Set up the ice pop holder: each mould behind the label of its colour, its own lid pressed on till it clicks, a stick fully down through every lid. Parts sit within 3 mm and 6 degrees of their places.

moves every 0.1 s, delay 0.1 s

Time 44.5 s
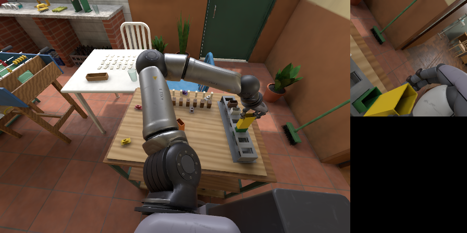C552 R580613331500600501600500505041t513511605i520565605m505565605r492536546e486555336 E415552

R507529482
R502520492
R499511497500501500500
hold
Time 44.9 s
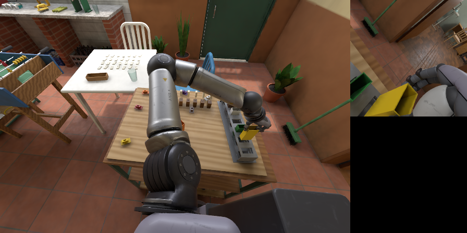C552 R583621325500600500600500499041t512511605i520565605m505565605r492536546e490557337 E415552

R499501499
hold
hold
R500501499501501501500
R500504500502502501500t502516498
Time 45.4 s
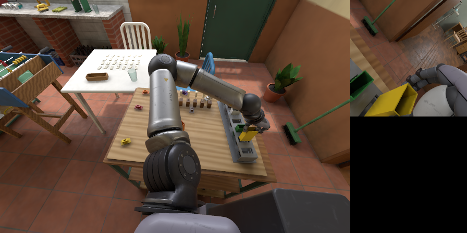C552 R583622325500600500600500499041t512511605i520565605m505565605r492536546e490558338 E415552

R500507500
R500510500
R499514499
R499519499
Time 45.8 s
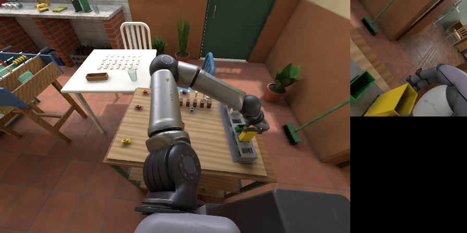C552 R583625325499600501600501497041t512511605i520565605m505565605r492536546e491559338 E415552

R499524499
R499527499
R499526499
R499522499
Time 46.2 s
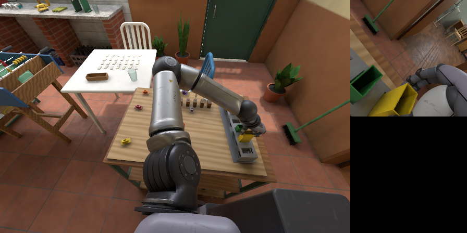C552 R583632325499600501600501497041t512511605i520565605m505565605r492536546e494561339 E415552

R499516499
R499510499
hold
hold
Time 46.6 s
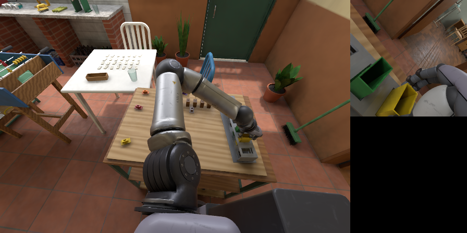C552 R583637325499600501600501497041t512511605i520565605m505565605r492536546e495562339 E415552

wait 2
Rt501508499i500496499m500496499
R499499499t499500500i500499500m500499500
Rt500499500i500502500m500501500
R499496499t500498500i500503500m500503500
